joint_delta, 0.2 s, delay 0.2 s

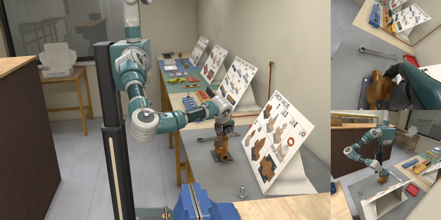R joints 28 59 -39 109 88 -65 -47, 441 -177 82, 0 0 -100, 22 98 0, 52, tips 15 13 124, 24 80 125, 6 81 125, -10 40 61, -21 40 55. Torso joints 752. Base. Camera 365 -1406 684, -12 93 -34, 99 11 -6

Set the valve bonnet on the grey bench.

R509505505511506490512485t501527495i499486498m500486497r500501497l500501497 B500500500
